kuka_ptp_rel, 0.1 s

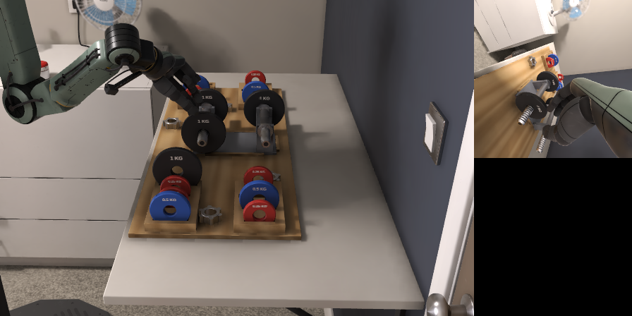R joints 57 0 128 52 -102 -106, 438 -240 185, 55 -33 -77, 52 85 0, 30, tips 20 31 149, 30 80 150, 8 81 150, -14 49 79. Torso joints 787. Base. Camera -144 -1385 738, 46 75 -48, 85 -52 1

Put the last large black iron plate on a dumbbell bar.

PTP_REL {A1 4.34, A2 -0.60, A3 -0.88, A4 2.35, A5 -0.51, A6 -4.31}
SET_ring({ring_x 0.0, ring_y -0.1, ring_z 1.1})
